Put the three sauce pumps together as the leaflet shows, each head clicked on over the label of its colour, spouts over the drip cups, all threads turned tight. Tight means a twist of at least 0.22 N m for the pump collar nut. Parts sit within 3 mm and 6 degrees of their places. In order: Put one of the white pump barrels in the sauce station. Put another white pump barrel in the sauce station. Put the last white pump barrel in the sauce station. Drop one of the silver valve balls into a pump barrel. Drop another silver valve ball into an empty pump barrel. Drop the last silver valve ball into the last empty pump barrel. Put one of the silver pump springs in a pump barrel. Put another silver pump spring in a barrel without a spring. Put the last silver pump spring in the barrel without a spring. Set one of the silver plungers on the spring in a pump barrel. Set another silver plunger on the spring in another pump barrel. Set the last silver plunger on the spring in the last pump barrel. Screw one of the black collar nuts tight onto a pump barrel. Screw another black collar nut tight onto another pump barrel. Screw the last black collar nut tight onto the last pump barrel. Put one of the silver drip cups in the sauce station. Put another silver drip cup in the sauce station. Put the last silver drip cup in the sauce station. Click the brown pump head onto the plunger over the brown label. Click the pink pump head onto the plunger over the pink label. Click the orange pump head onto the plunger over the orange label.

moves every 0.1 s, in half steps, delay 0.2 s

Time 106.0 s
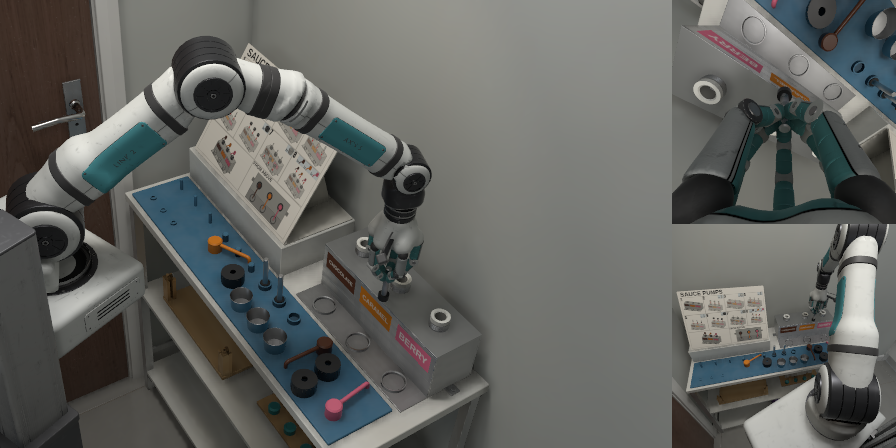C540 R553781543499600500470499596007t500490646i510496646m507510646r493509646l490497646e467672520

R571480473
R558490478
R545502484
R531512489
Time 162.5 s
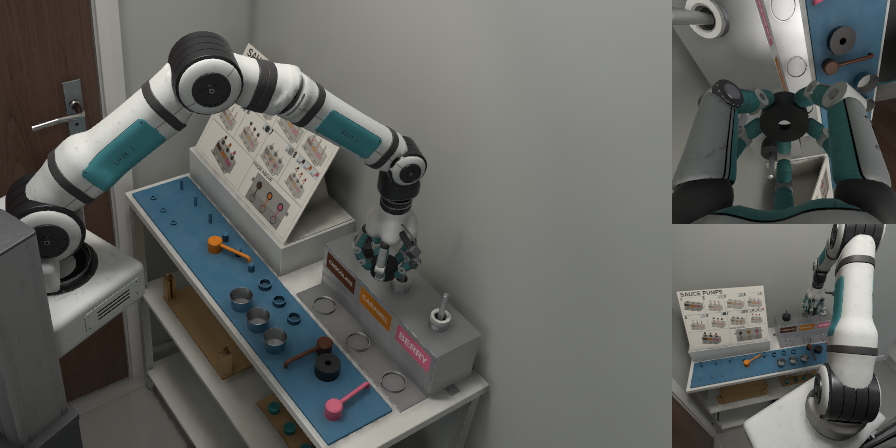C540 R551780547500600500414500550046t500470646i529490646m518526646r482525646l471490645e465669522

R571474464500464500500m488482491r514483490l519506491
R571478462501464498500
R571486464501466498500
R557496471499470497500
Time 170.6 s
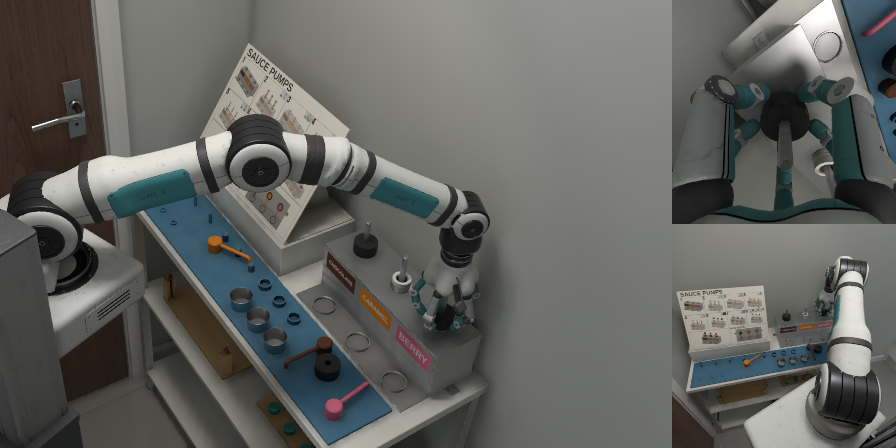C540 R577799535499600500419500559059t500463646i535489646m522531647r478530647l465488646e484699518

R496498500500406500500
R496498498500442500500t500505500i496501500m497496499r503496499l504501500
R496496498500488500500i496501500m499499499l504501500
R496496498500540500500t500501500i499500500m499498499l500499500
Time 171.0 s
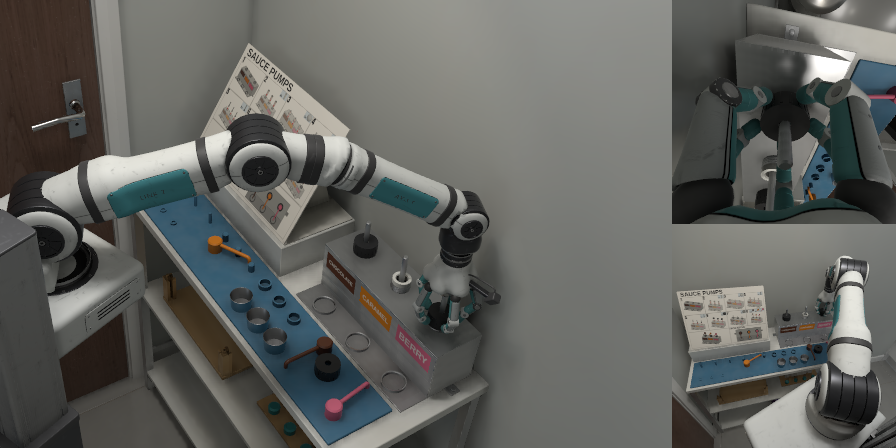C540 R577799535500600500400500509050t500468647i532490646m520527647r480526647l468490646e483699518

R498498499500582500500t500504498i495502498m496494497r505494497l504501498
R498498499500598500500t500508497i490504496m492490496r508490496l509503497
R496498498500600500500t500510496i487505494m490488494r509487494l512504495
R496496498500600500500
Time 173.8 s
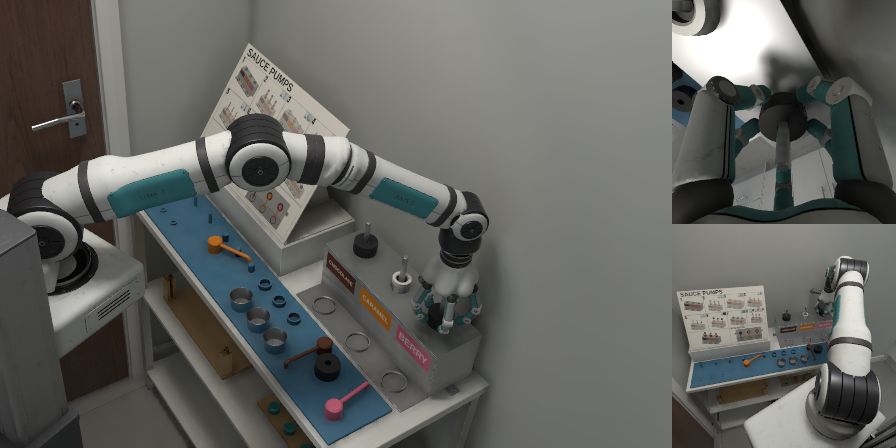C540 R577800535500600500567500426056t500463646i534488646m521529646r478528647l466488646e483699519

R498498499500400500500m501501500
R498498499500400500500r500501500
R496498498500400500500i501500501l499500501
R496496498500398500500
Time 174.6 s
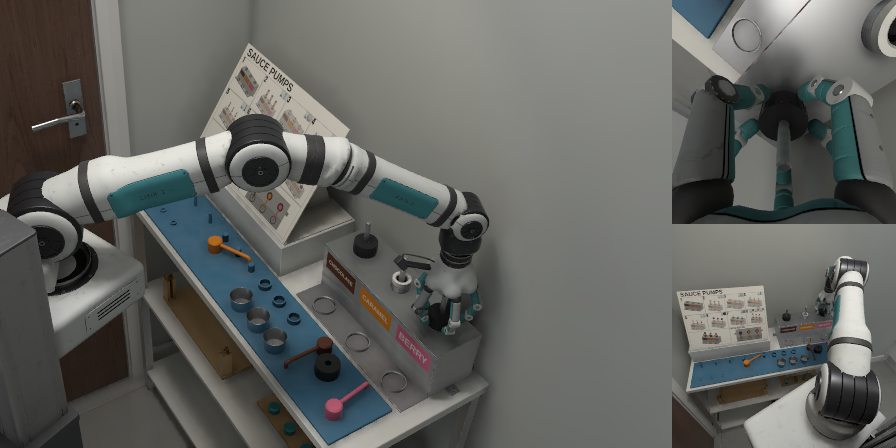C540 R577800535500600500577500564058t500463646i536488647m522530646r478530647l464488647e483699519

R498496499500400500500
R497498501500400500500
R498498499500400500500
R498496499500400500500
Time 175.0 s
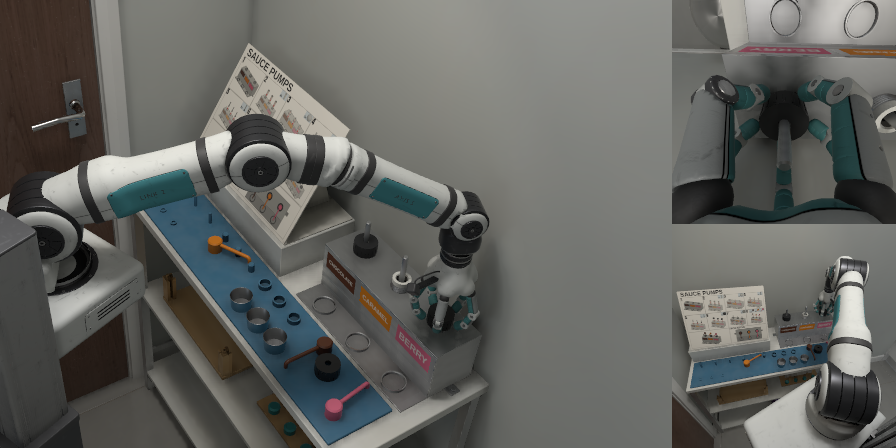C540 R577800535500600500511500599058t500463646i535488647m522530646r478530647l464488647e483699519

R496496498500400500500
R496498500501400498500
R497498501501400498500
R498496499500400500500t500502500i497501500m499499500r502498500l503501500
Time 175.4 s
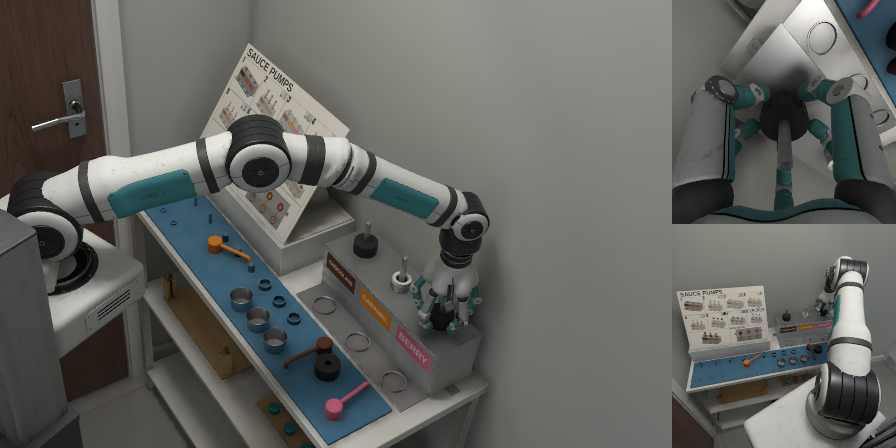C540 R577800535500600500439500579058t500463646i535488647m522530646r478530647l464488647e483699519

R498496499500400500500t500505500i495502500m497496500r503496500l505502500
R496498498500406500500i495502500r503496500l505502500
R496498498500442500500t500505500i495502500m497496500r503496500l505502500
R498498499500488500500t500501500i498501499m500499500r501499499l502501499
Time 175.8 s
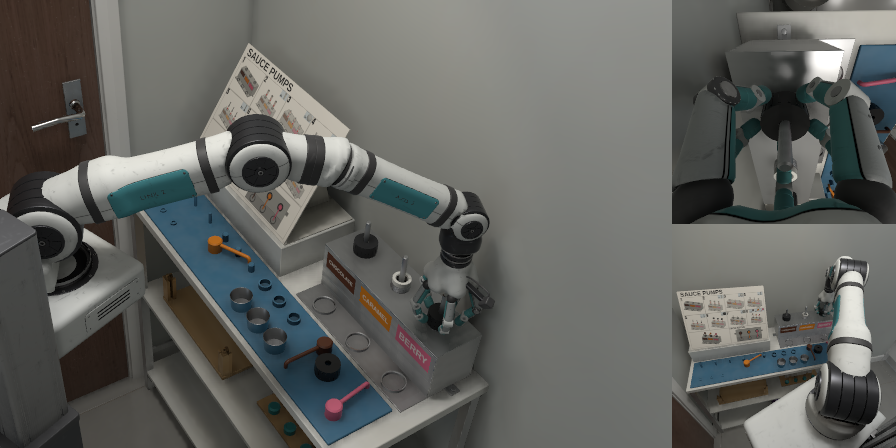C540 R577800535500600500401500517051t500467646i532489647m520528647r480527647l468489647e483699518

R497498501500540500500t500503498i493502497m497496498r504495497l506502497
R497498501501580498500t500507497i489503495m494491496r507490495l511504495
R498496499501598498500t500509496i486505494m491489494r508488494l513504494
R496496498500602500500r507489495l512503495
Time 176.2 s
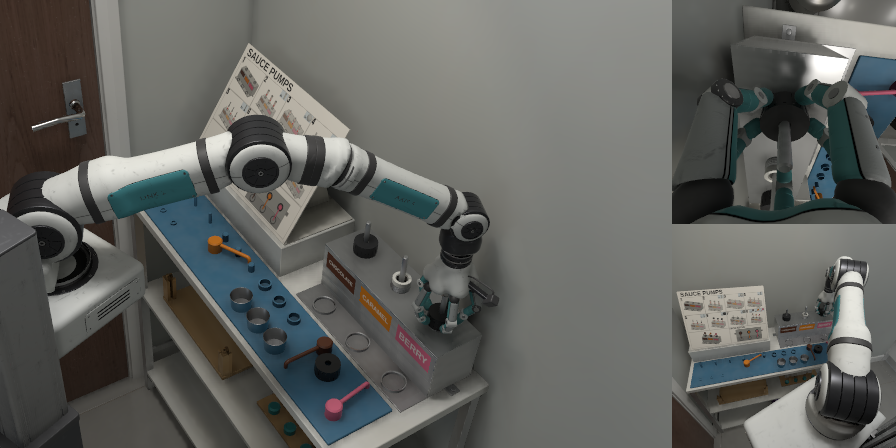C540 R577800535500600500412500547048t500468646i530490646m519526646r482526646l470491646e483699518

R498496499500602500500
R497496501500600500500
R497496501500600500500
R497496501500600500500m492491496
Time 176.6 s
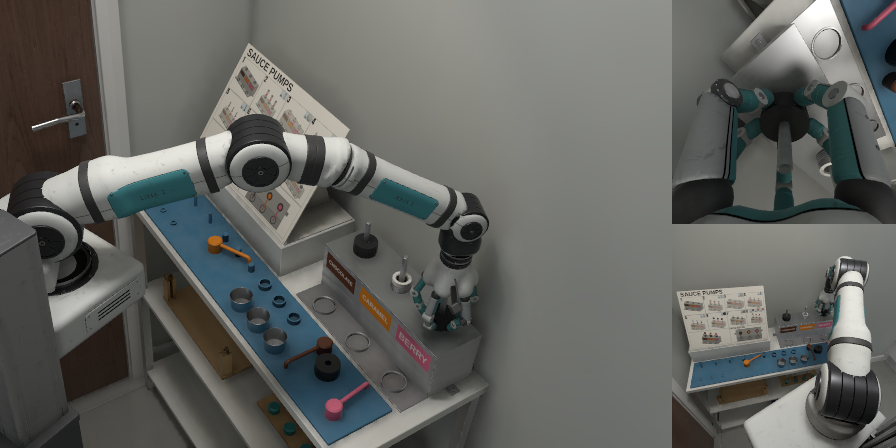C540 R577800535500600500461500592047t500469646i530490646m519526646r482525646l471490646e483699518

R497496501500600500500
R497496501500600500500
R497496501500600500500
R497496501501602498500
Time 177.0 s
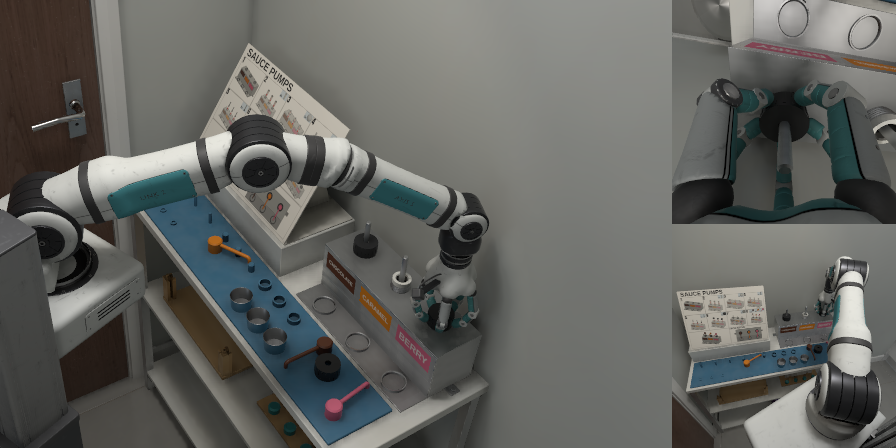C540 R577800535500600500536500593047t500469646i530490646m519526646r482525646l471490646e484700519

R497496501501602498500
R497496501500600500500
R497496501500600500500
R497496501500600500500
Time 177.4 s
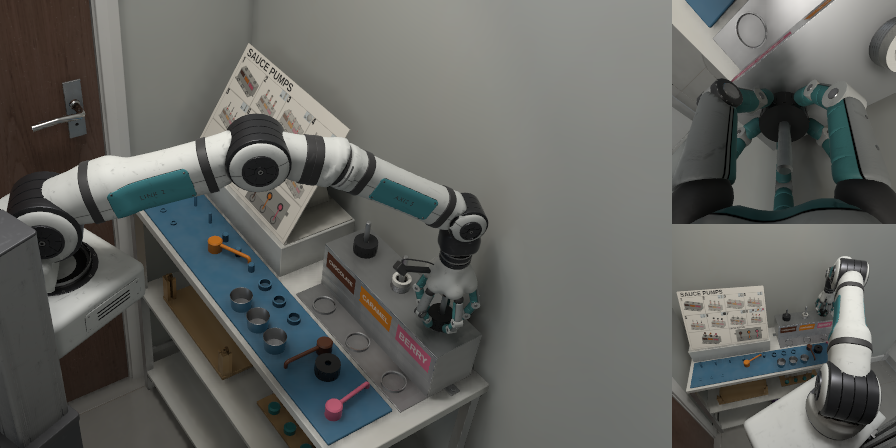C540 R577800535500600500591500542047t500468646i530490646m518526646r481525646l470490646e483699519

R497496501501600498500
R498496499501600498500m494490496
R498496499500600500500t500506498i491503497m496493497r506493497l508503497
R497496501500602500500t500502499i497501499m499498499r502498499l502501499
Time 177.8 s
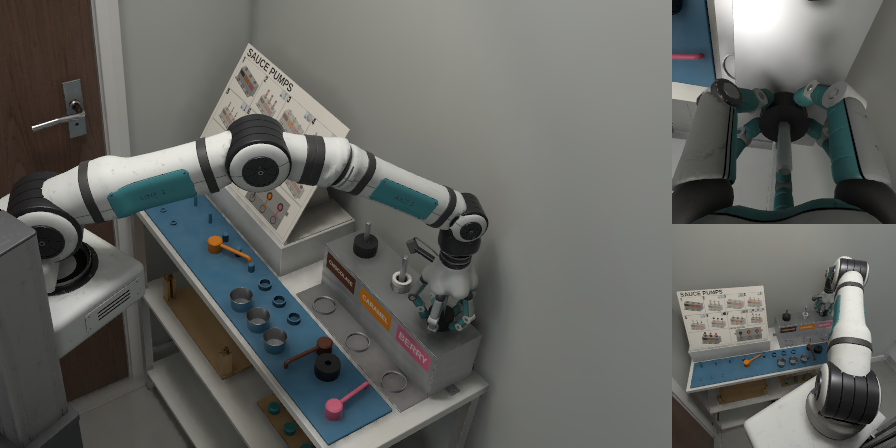C540 R577800535500600500591500458047t500468646i530490646m518526646r481525646l470490646e483699519

R497496501501594498500t500499500i501500500m500501500r499500500l499500500
R497496501501558498500r499500500
R498496499t500499500i501500500m500501500r499500500l500499500
Rt500499500i501500500m500501500l500499500
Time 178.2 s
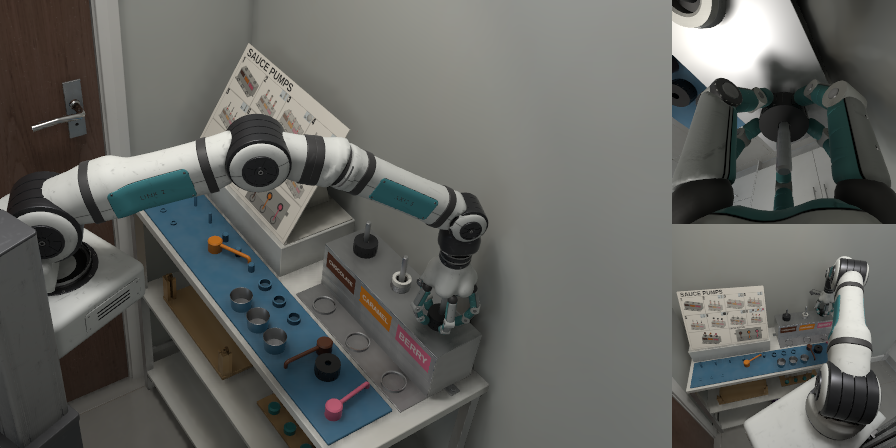C540 R577800535500600500557500418050t500467646i531489646m519527646r480527646l468490646e483699519

R498496499500500500500t500497500i503499500m502502500r499502500l498498500
hold
Rt500499500m501501500r499502499l498499499
Ri502499500m501501500l499500500
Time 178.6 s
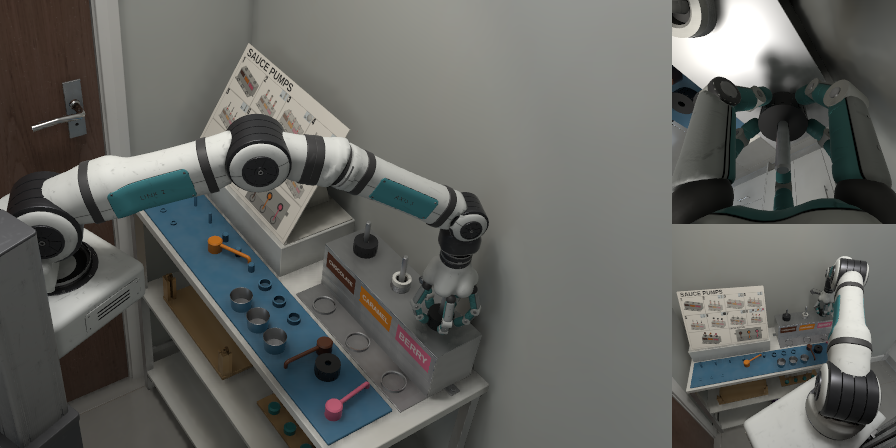C540 R577800535500600500556500417054t500465646i533489646m520528646r479528646l467488646e483699519

Rt500499500i502500500m501501500r499501500l499500500
R496498498
R494498498m501501500r500501501l499500500
hold
Rt500499500
hold
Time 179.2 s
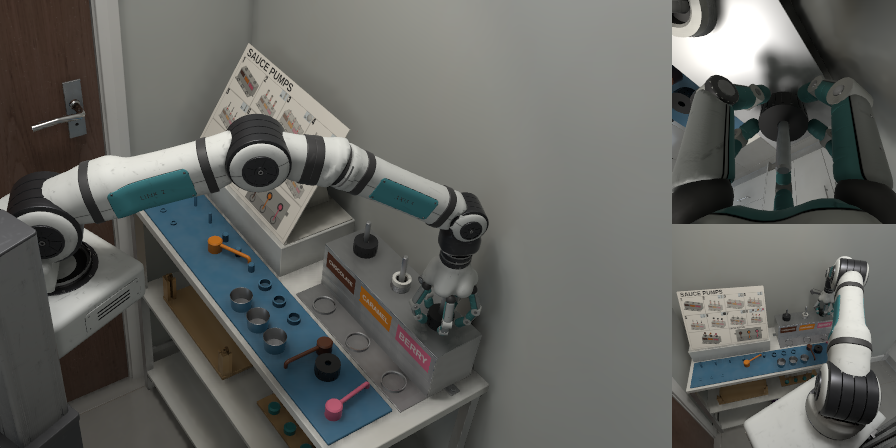C540 R577800535500600500556500417057t500463646i535489647m521530646r478530646l465488646e483699519

hold
R498498499500458500500
R498498499500414500500
R497498501500400500500
R497496501500400500500
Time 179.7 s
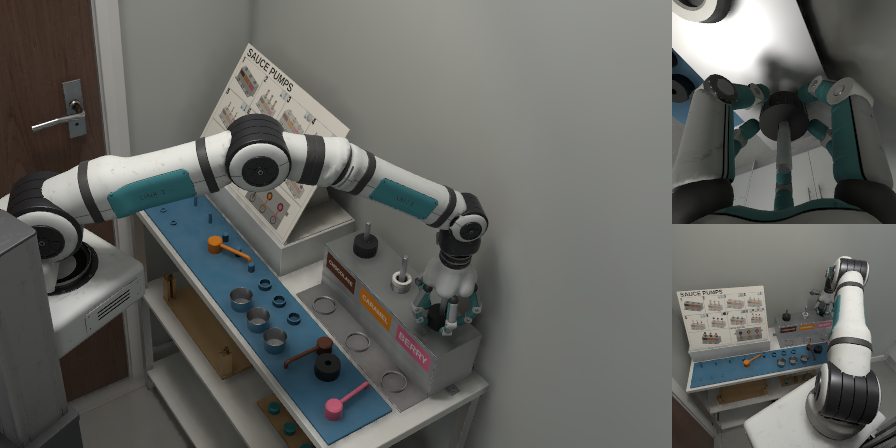C540 R577800535500600500585500447058t500463646i535489647m522530646r478530647l465488646e483699518

R496496498500400500500
R496498498500400500500
R498498499500400500500
R497498501500400500500
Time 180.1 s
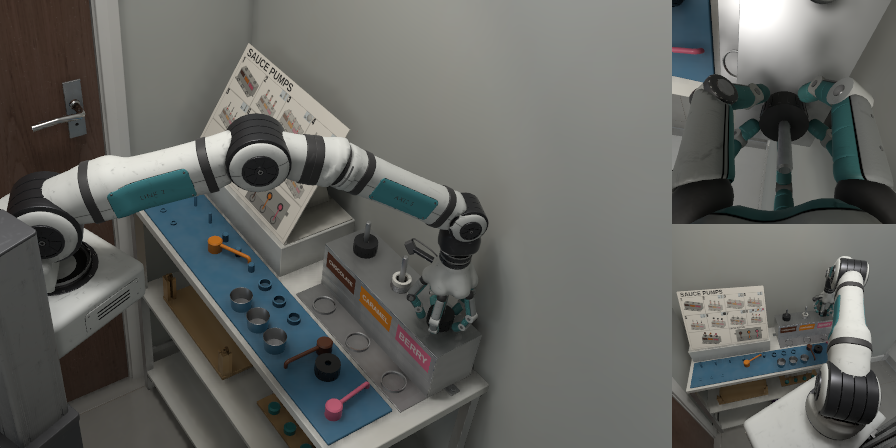C540 R577800535500600500598500520058t500463646i535489647m522530646r478530647l465488646e483699518

R497496501500400500500
R496496498500400500500
R496498498500400500500
R498498499500400500500
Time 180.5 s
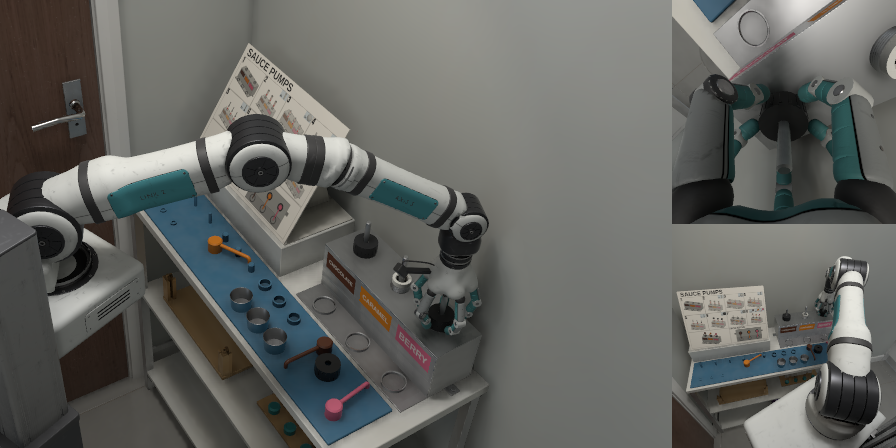C540 R577800535500600500556500583058t500463646i535489647m522530646r478530647l465488646e483699518

R498498499500400500500
R496496498501400498500
R496496500501400498500
R497496501498398499500
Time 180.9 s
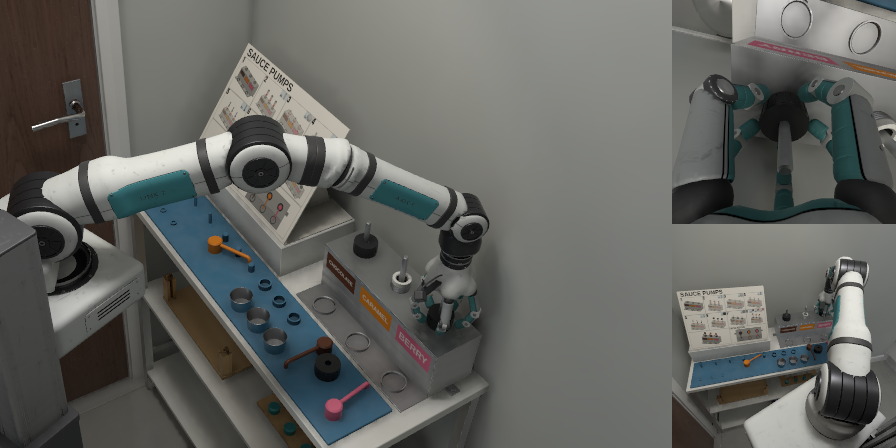C540 R577800535500600501483499599058t500463646i535489647m522530646r478530647l465488646e483699518

R498498499498398499500
R498498499500400500500
R496498498500400500500t500501500i498500500m499499500r501498500l501501500
R496498498500400500500t500504500i495501500m498497500r503496500l504502500
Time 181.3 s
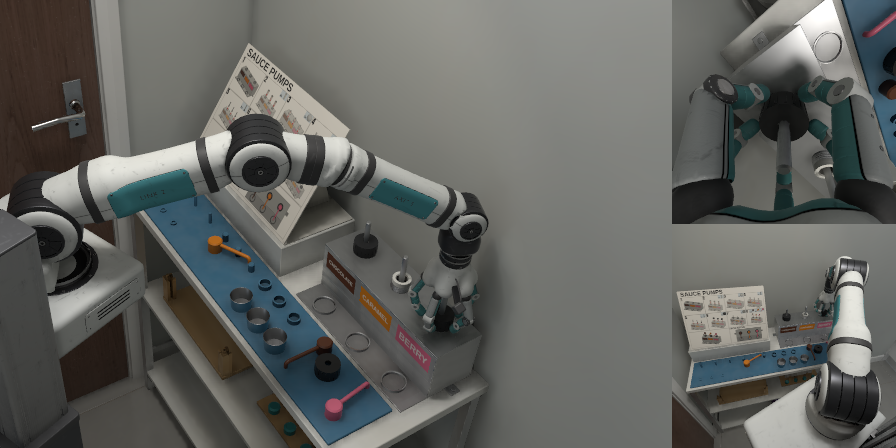C540 R577800535500600500425500566058t500463646i535489647m522530646r478530647l465488646e483699518

R497496501500408500500
R497496501500442500500i495502500m498497500r503496500
R498498499500488500500t500504500m498497500l504501500
R498498499501540498500i500500499m498497501r501500500
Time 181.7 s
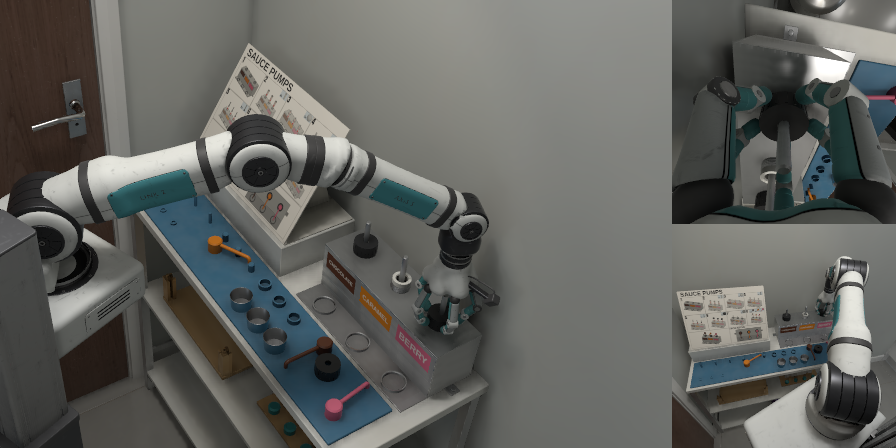C540 R577800535500600500400500509051t500466646i532490647m520527646r481526647l468490646e483699519

R496498498501580498500t500501499i496501498m498498499r503496498l503501499
R496498498500598500500t500504498i490503496m495493497r506491496l508502497
R498498499500602500500t500508497i485505495m492490494r509487494l513504495
R498498499500602500500t500508497i487505495r508488494
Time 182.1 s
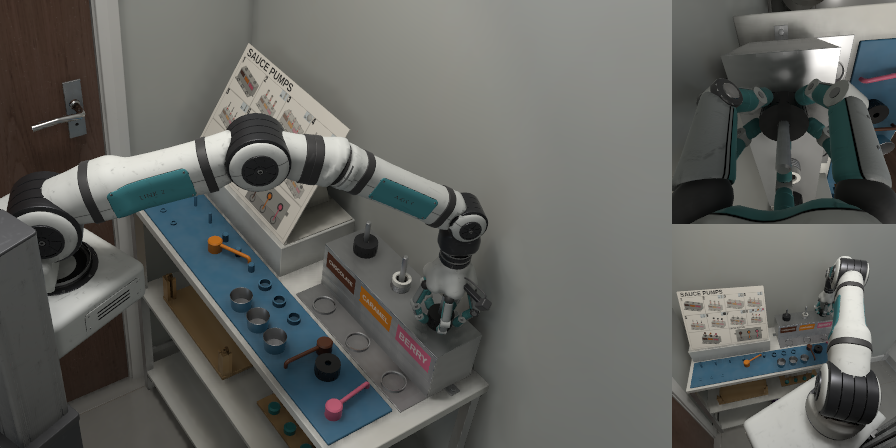C540 R577800535500600500417500556048t500467646i530490646m519526646r481526646l469490646e483699519

R498496499500600500500
R496496498500600500500l512503495
R496496498500600500500
R496496498500600500500
